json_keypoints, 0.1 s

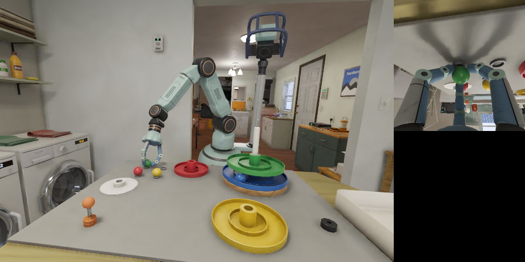R 365 -358 36, 50 -6 -86, 53 81 25, 33, tips 0 -21 147, 22 13 147, -23 14 147. Base. Camera 1110 -45 321, -98 -11 -17, -12 99 2
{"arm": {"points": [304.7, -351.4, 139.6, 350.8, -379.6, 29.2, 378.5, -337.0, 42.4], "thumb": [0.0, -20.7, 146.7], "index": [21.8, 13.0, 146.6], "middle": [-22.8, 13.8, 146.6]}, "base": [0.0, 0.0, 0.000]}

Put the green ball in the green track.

{"arm": {"points": [306.4, -349.2, 155.5, 356.4, -370.9, 46.9, 376.6, -340.5, 56.7], "thumb": [0.0, -14.0, 144.0], "index": [14.3, 8.0, 143.8], "middle": [-14.6, 7.9, 143.6]}}
